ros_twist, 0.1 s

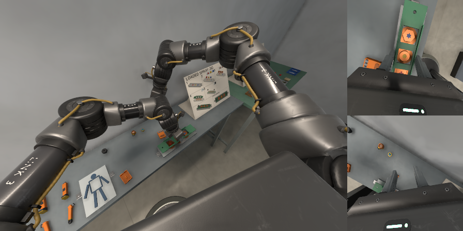R 631 -109 189, 15 27 -95, 86 -51 -1, 43. L 452 -183 52, 9 -30 -95, -96 -28 0, 54. Base. Camera 124 -29 633, 62 -24 -74, -36 -93 0

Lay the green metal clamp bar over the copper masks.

right_twist: {linear: {x: 0.000, y: 0.000, z: 0.000}, angular: {x: 0.00, y: 0.00, z: 0.00}}
right_gripper: {position: 0.043}
left_twist: {linear: {x: -0.003, y: 0.000, z: -0.029}, angular: {x: 0.00, y: 0.00, z: 0.00}}
left_gripper: {position: 0.044}
cmd_vel: {linear: {x: 0.000, y: 0.000}, angular: {z: 0.00}}
